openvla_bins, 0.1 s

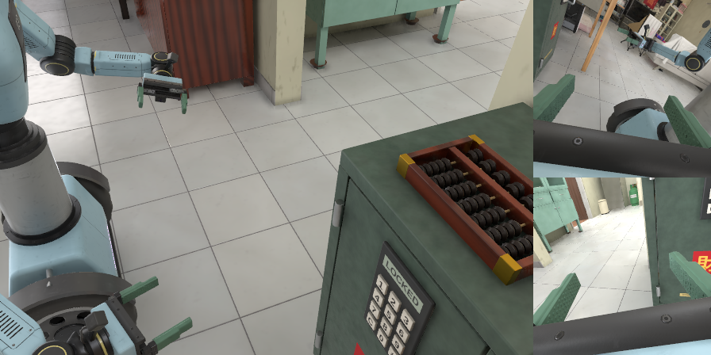R -183 234 854, 76 -36 54, 65 48 -59, 110. L -294 -204 1307, 17 71 -69, -94 -9 -33, 110. Camera 1283, 0 -75 -66

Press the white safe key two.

136 127 123 128 130 134 162 128 127 128 128 128 128 255
